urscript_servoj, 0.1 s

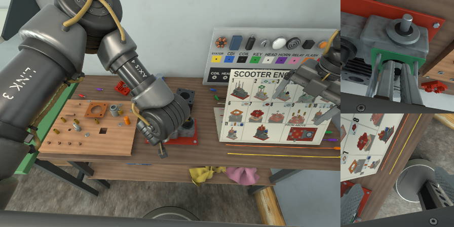R joints 140 46 -131 125 -70 25 -150, 429 -341 266, 0 0 -100, -76 -65 0, 110. L joints 106 -11 -126 125 -74 -33 -132, 462 55 93, 57 1 -82, -1 100 0, 10. Torso joints 743. Base. Camera 125 3 607, 61 3 -79, 5 -100 0
servoj([2.4397, 0.7982, -2.2946, 2.1760, -1.2131, 0.4389, -2.6112]) # right
rq_move(0) # right
servoj([1.8549, -0.1865, -2.2049, 2.1880, -1.2906, -0.5807, -2.3084]) # left
rq_move(231) # left
set_torso([0.743])
set_base([0.000, 0.000, 0.0000])

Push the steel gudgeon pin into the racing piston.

servoj([2.4408, 0.8001, -2.2950, 2.1775, -1.2136, 0.4387, -2.6116]) # right
servoj([1.8540, -0.1733, -2.2017, 2.1716, -1.2810, -0.5795, -2.3402]) # left
rq_move(255) # left
set_base([0.000, 0.000, -0.0003])
